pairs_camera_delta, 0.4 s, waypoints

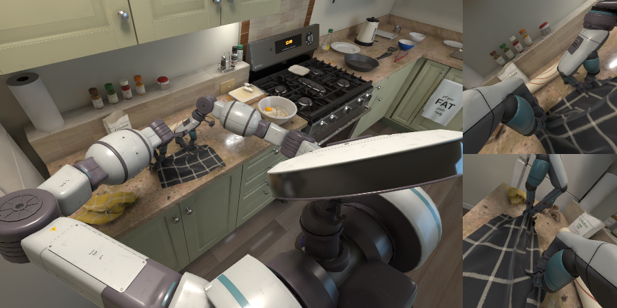R -226 -37 1229, -4 71 71, -96 17 -23, 0, tips 22 42 154, 30 62 155, 5 62 154. L -313 10 1078, -5 71 70, 59 59 -55, 0, tips 19 -48 154, 30 -59 154, 5 -60 153. Base. Camera 1796, 4 -71 -71

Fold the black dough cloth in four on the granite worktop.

R: position x=+1 y=-3 z=-1 rotation rx=+0.0 ry=+0.4 rz=+0.4 thumb thumb_x=+4 thumb_y=+38 thumb_z=-16 index index_x=-2 index_y=-25 index_z=-12 middle middle_x=+1 middle_y=-11 middle_z=-6 | L: position x=+0 y=+0 z=+0 thumb thumb_x=+6 thumb_y=-37 thumb_z=-18 index index_x=-3 index_y=+22 index_z=-11 middle middle_x=+2 middle_y=+9 middle_z=-5 | base forward=+0 left=+0 turn_left=+0.0
